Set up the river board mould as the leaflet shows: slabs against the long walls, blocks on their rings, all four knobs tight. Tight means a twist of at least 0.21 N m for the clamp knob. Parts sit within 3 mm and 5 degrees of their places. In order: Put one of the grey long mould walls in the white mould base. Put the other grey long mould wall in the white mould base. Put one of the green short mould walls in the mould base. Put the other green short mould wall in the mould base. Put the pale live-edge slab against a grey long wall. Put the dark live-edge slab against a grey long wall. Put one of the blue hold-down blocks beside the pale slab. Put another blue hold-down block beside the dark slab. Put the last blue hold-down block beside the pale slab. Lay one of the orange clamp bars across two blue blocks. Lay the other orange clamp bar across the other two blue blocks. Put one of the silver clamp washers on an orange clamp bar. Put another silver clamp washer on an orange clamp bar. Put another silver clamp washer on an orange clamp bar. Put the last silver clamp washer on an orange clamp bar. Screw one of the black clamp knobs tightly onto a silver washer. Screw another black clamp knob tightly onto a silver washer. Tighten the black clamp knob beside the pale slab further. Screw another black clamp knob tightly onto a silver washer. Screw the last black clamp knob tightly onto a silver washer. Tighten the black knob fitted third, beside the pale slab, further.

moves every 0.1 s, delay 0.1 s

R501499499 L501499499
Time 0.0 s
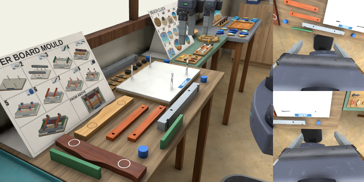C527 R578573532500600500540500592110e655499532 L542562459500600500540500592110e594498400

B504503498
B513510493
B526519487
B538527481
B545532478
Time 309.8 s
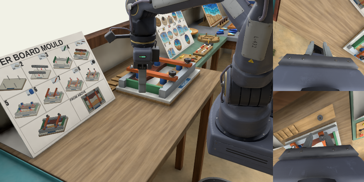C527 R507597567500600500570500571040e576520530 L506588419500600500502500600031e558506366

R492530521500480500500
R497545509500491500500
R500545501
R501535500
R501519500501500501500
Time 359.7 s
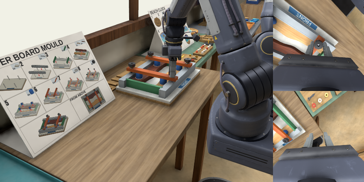C527 R595588576500600500585500552037e640499520 L537610497500600500501500400031e544505434

hold
hold
hold
hold
hold
L500495499
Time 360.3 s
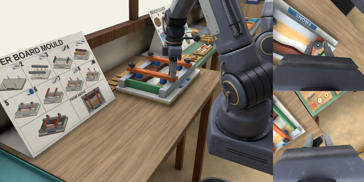C527 R595588576500600500585500552037e640499520 L537610497500600500500500400037e544505434

L500487499
L500473499
L500458498
L498450492500496500522e511488474
L494450482500490500500e513488469
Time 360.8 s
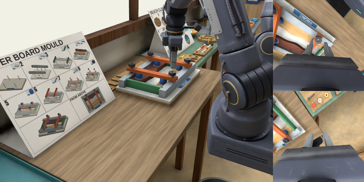C527 R595588576500600500585500552037e640499520 L537597496500600500500500400037e546502429

L489460471500483500500
L484474461500477500500
L482488455500474500500
L481496454500474500500
R500499499 L481499454499474500500
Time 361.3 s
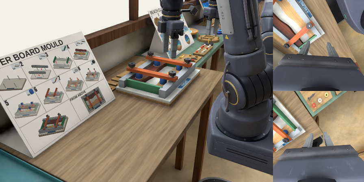C527 R595588576500600500585500552037e640499520 L530583479500600501535501407059e552497410

L481500455499474500500
L484500459500476500500
L487499466500480500500
L492499478499487500500
L496500489499494500500
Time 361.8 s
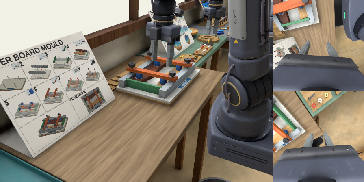C527 R595588576500600500585500552037e640499520 L522583459500600500570500428059e556497395

hold
hold
hold
hold
hold
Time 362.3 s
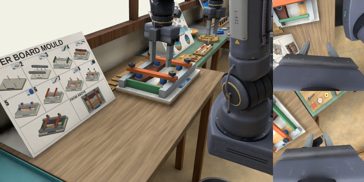C527 R595588576500600500585500552037e640499520 L521583458500600500572500430059e556497393

hold
hold
hold
hold
hold
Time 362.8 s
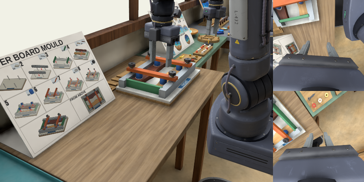C527 R595588576500600500585500552037e640499520 L521583458500600500572500430059e556497393

done
